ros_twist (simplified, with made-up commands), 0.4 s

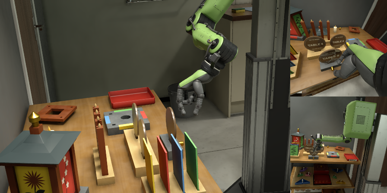R 374 -476 128, 40 -10 -91, -47 -88 -11, 14, tips 15 26 124, 15 67 126, 6 44 75, -10 40 66. Camera 1460 -637 603, -93 2 -36, 4 100 -6

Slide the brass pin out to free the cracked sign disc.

twist: {linear: {x: 0.001, y: -0.009, z: -0.051}, angular: {x: 0.13, y: 0.10, z: -0.68}}
gripper: {position: 0.014}
thumb: {thumb_x: 0.000, thumb_y: 0.000, thumb_z: 0.000}
index: {index_x: 0.000, index_y: 0.000, index_z: 0.000}
middle: {middle_x: 0.000, middle_y: 0.000, middle_z: 0.000}
ring: {ring_x: 0.000, ring_y: 0.000, ring_z: 0.000}
